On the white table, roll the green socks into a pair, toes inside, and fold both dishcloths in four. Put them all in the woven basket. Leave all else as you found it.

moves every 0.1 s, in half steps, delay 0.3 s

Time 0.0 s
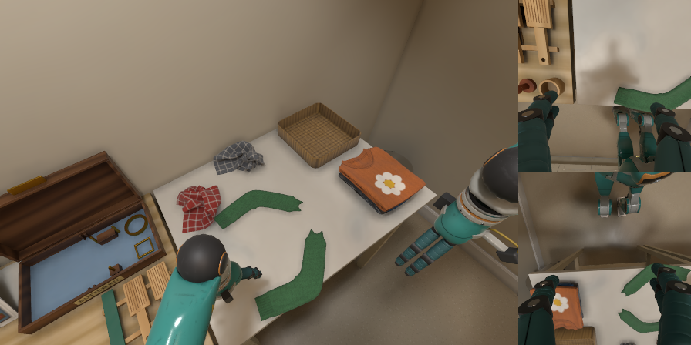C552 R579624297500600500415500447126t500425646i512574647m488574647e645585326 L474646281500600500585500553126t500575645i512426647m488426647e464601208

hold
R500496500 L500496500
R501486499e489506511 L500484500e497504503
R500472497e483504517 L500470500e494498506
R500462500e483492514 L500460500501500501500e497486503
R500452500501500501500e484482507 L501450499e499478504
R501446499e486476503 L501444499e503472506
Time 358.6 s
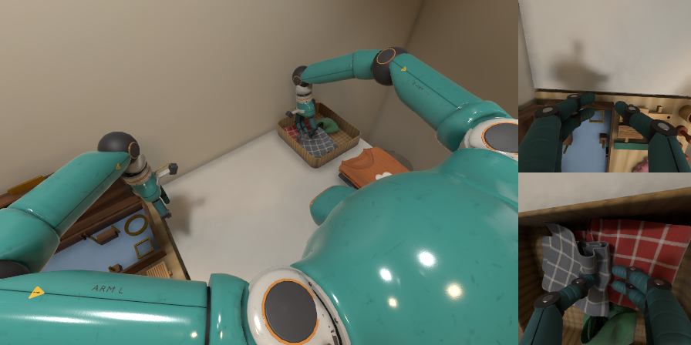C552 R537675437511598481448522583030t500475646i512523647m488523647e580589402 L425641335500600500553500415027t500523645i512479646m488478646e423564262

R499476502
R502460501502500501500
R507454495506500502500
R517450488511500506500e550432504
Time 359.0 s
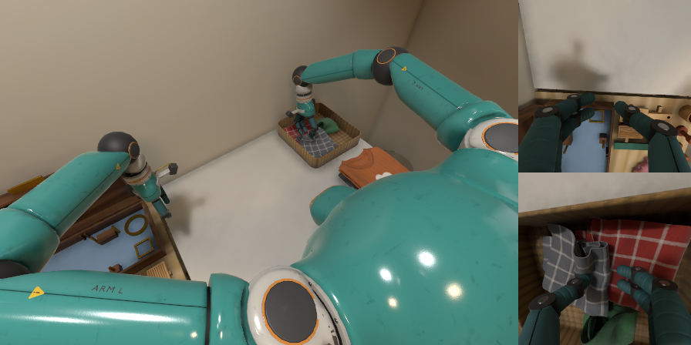C552 R537674437512598481448522583034t500473646i512525646m488525647e581587402 L425641335500600500553500415027t500523645i512479646m488478646e423564262

R527446478517500511500
R533448470520500513500
R535450469519500512500
R528464474513500510500
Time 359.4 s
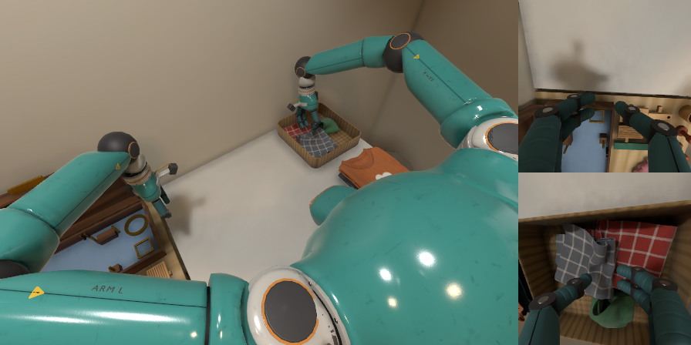C552 R539664436508599488448515584034t500473646i512525646m488525647e592573403 L425641335500600500553500415027t500523645i512479646m488478646e423564262

R511482486
hold
hold
hold
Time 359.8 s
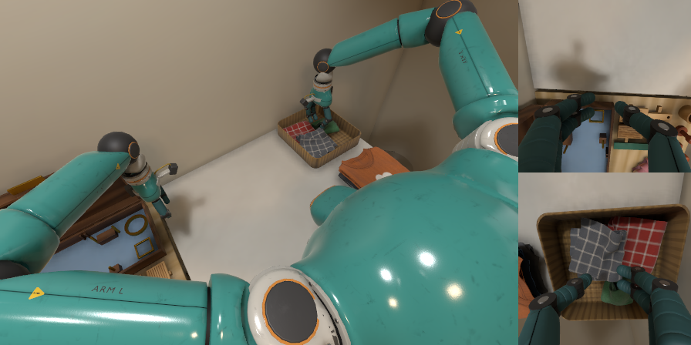C552 R546654430500600500447500585034t500473646i512525646m488525647e606563401 L425640335500600500553500415027t500523645i512479646m488478646e423564262

R490502490500480500500
R480504477500458500500
R472504471500444500500e483500499
R471504469500438500500e480500500
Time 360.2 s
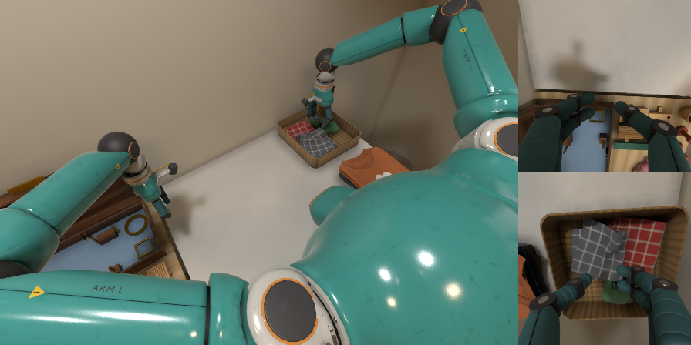C552 R545654430500600500445500584034t500473646i512525646m488525647e605564401 L425641335500600500553500415027t500523645i512479646m488478646e423564262

R469504468500436500500e482502501
R470508467498438499500e482508504
R471502469500438500500e483506502
R473504469499436502500e484504500
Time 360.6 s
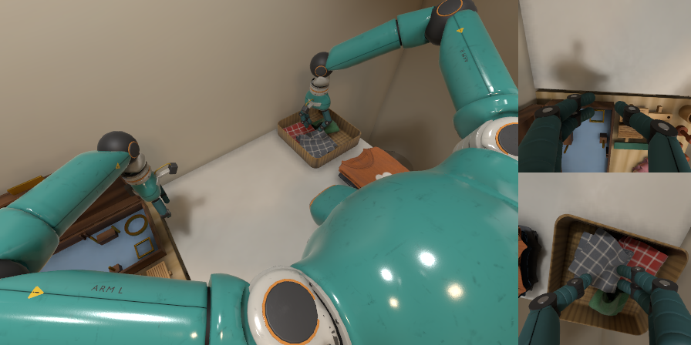C552 R539655423500600500415500553034t500473646i512525646m488525647e601564401 L425640335500600500553500415027t500523645i512479646m488478646e423564262

R475506470498438506500
R478510473498438509500
R483510476497438510500
R486514479496440512500
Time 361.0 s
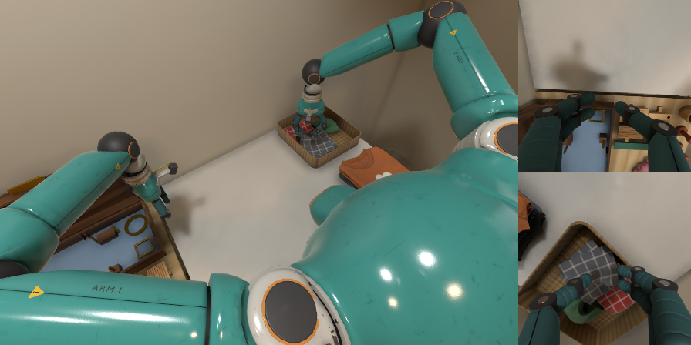C552 R533656416499600500400499507034t500473646i512525646m488525647e598566402 L425640335500600500553500415027t500523645i512479646m488478646e423564262

R489520481496446512500e506518505
R490526484497456510500
R491538488499474504500
R493544492
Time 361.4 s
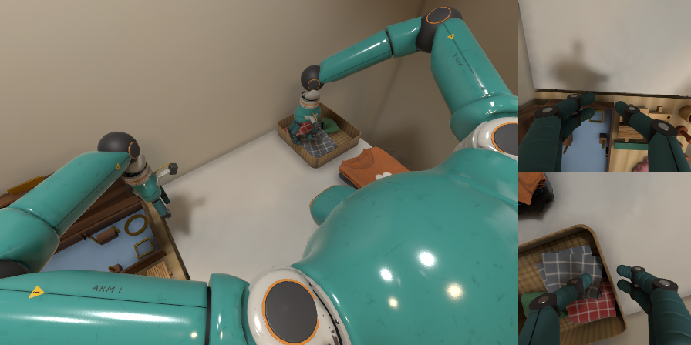C552 R529659411492600496408491461034t500473646i512525646m488525647e600570403 L425641335500600500553500415027t500523645i512479646m488478646e423564262

R495546496
R495542496
R497536498
R497528498
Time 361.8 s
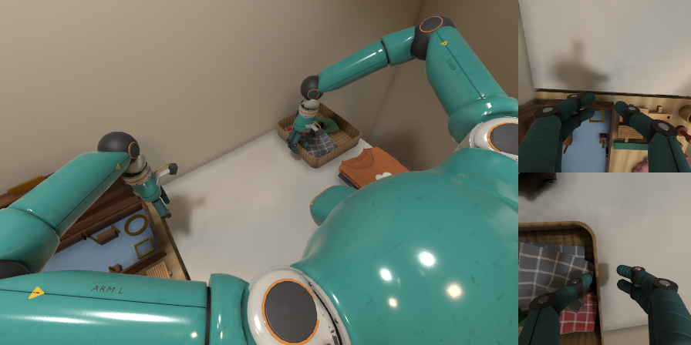C552 R527667409490599494416488447034t500473646i512525646m488525647e598576404 L425641335500600500553500415027t500523645i512479646m488478646e423564262

R497516498
hold
R500500500
hold
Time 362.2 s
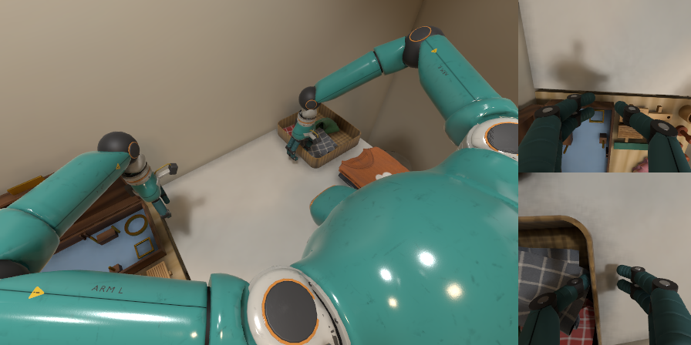C552 R526675408490599494416488447034t500473646i512525646m488525647e596579404 L425641335500600500553500415027t500523645i512479646m488478646e423564262

Rt500501499
R502506501
R503510500
R503514500
R503512500
R502508501
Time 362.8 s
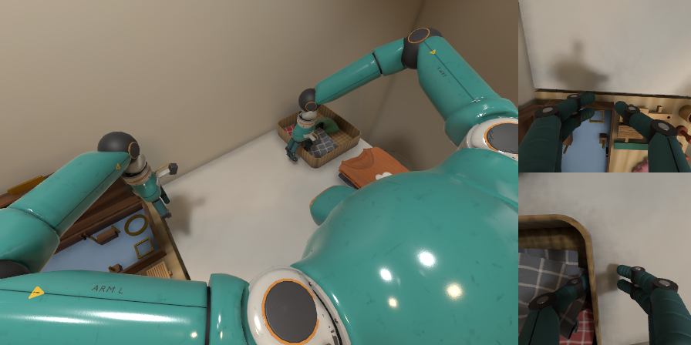C552 R526676408490599494416488447034t500474645i512525646m488525647e596580404 L425641335500600500553500415027t500523645i512479646m488478646e423564262

R502502501
Rt500499501e498494499
hold
hold
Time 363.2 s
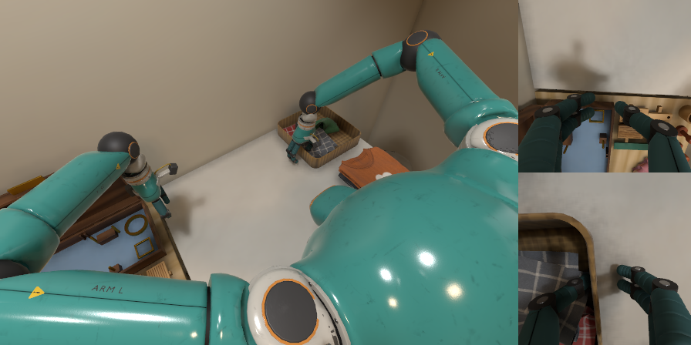C552 R527678408490599494416488447033t500475645i512525646m488525647e596581404 L425641335500600500553500415027t500523645i512479646m488478646e423564262

hold
hold
R499506502t500498501
R499508502
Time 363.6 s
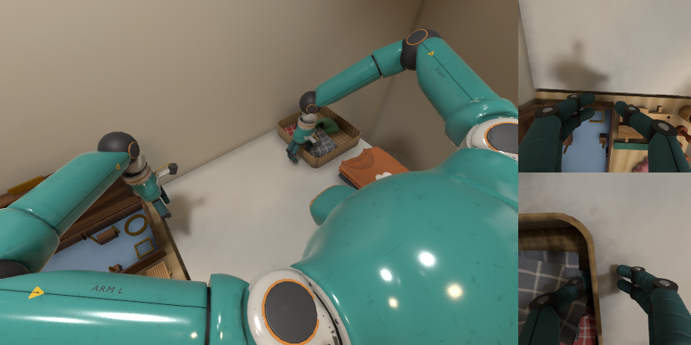C552 R527677408490599494416488447033t500475645i512525646m488525647e595580404 L425641335500600500553500415027t500523645i512479646m488478646e423564262

R500510500
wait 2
R504508495t500497501
R509508489
R514506485
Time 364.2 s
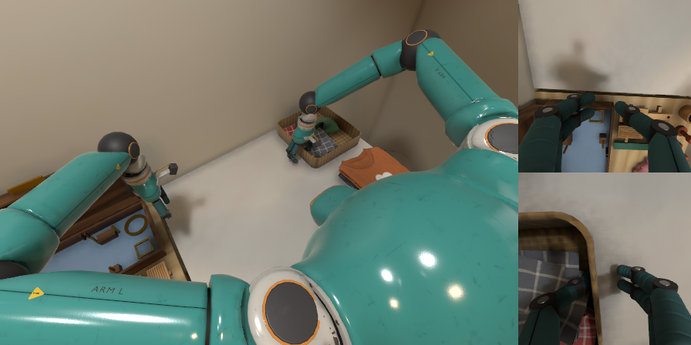C552 R527678408490599494416489448033t500475645i512525646m488525647e595580404 L425641335500600500553500415027t500523645i512479646m488478646e423564262

R516506482
R516506482
R516504482t500496501
R513502487
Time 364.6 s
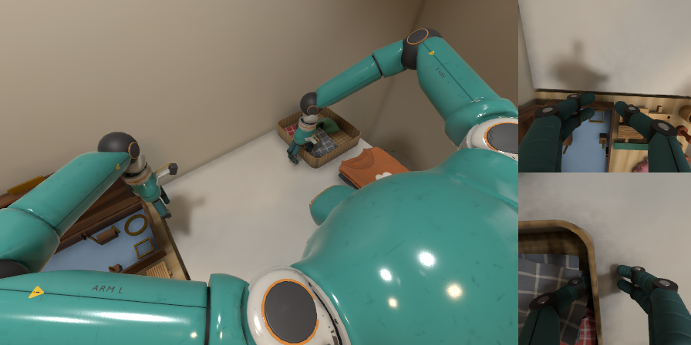C552 R528678407490599494416489447033t500475645i512525646m488525647e597580404 L425641335500600500553500415027t500523645i512479646m488478646e423564262

R508496493499500502500
R504474498
R503450502e514468495
R501434506t500501500
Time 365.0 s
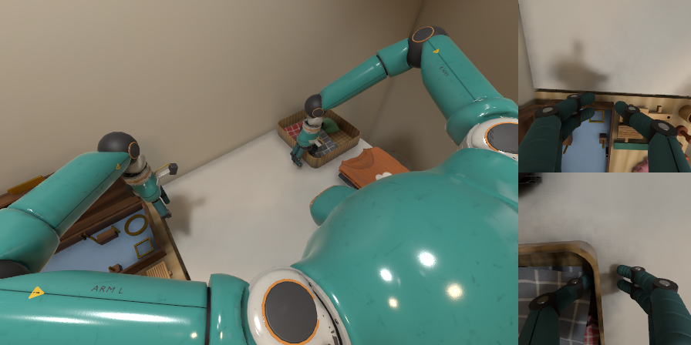C552 R531677404490599494416489447034t500473646i512525646m488525647e599579404 L425641335500600500553500415027t500523645i512479646m488478646e423564262

R501428508t500502499
R508422516502500494500
R519424525506500489500
R525434533507500488500t500501500e511460489
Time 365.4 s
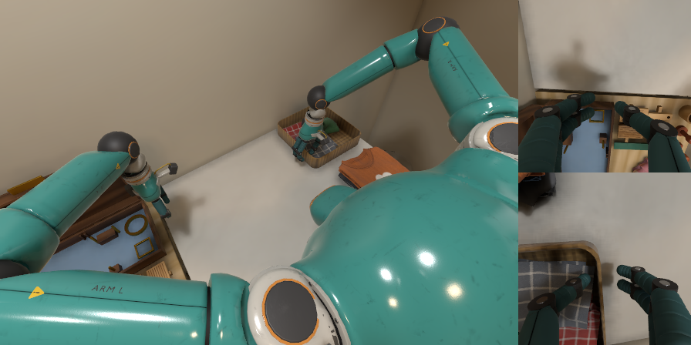C552 R532666404489599494416488447036t500471646i512525646m488525647e603571403 L425640335500600500553500415027t500523645i512479646m488478646e423564262

R527448534507500485500e503466490
R518470522506500489500
hold
hold
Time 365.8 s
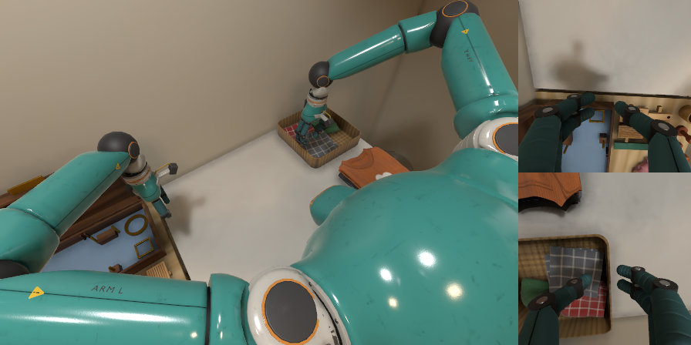C552 R536650410497600498415496447034t500473645i512525646m488525647e606563401 L425640335500600500553500415027t500523645i512479646m488478646e423564262

hold
R514482485
R527464468
R534452460
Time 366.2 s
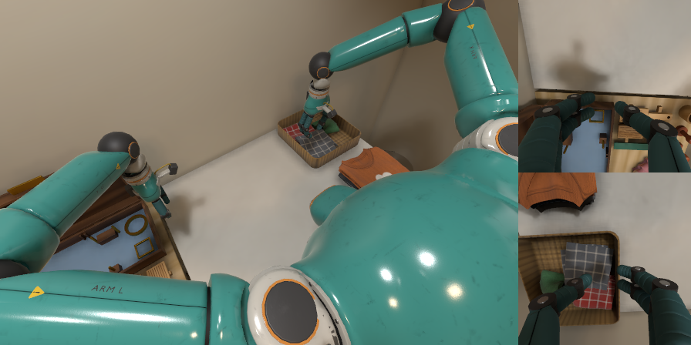C552 R538648412500600500415500447034t500474645i512525646m488525647e606562400 L425641335500600500553500415027t500523645i512479646m488478646e423564262

R538452458
R538450458
R536452460e543472478
R533456465
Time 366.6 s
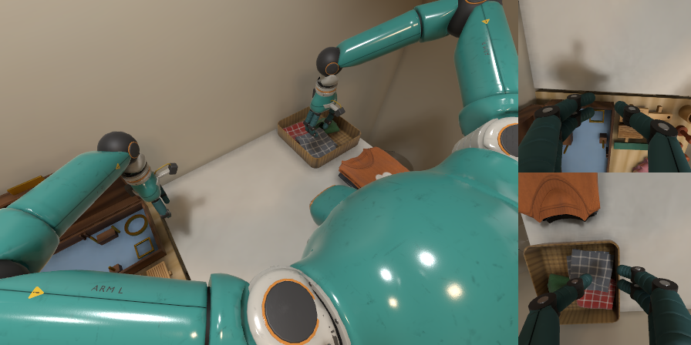C552 R544640405500600501415500447034t500474645i512525646m488525647e615557397 L425640335500600500553500415027t500523645i512479646m488478646e423564262

R527462468
R516478482
hold
R500500500
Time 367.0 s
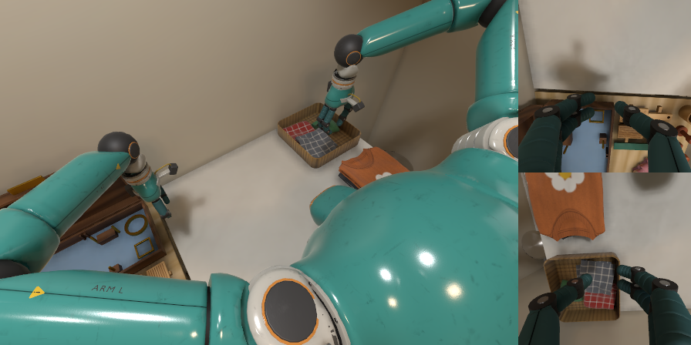C552 R552630396500600500415500447034t500474645i512525646m488525647e624552392 L425641335500600500553500415027t500523645i512479646m488478646e423564262

hold
hold
hold
hold
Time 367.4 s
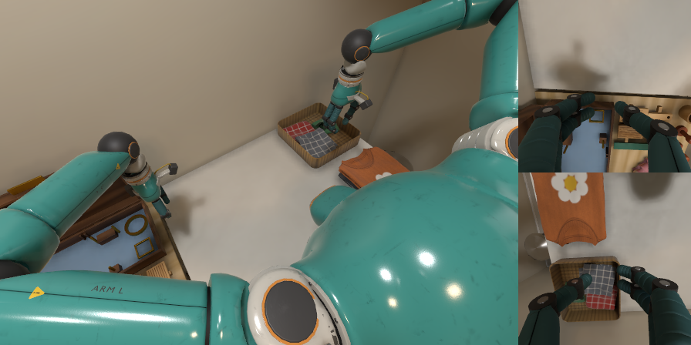C552 R553628395500600500415500447034t500474645i512525646m488525647e625552392 L425641335500600500553500415027t500523645i512479646m488478646e423564262

hold
hold
hold
hold
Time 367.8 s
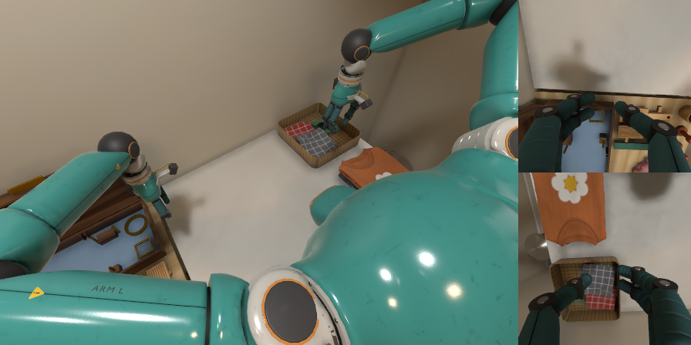C552 R553628395500600500415500447034t500474645i512525646m488525647e625552392 L425641335500600500553500415027t500523645i512479646m488478646e423564262

hold
hold
hold
hold
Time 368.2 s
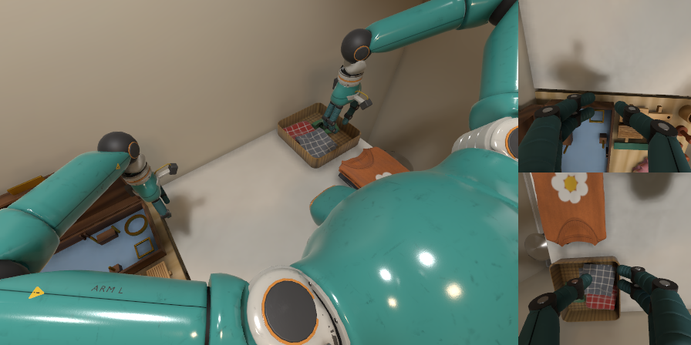C552 R553628395500600500415500447034t500474645i512525646m488525647e625552392 L425641335500600500553500415027t500523645i512479646m488478646e423564262

done
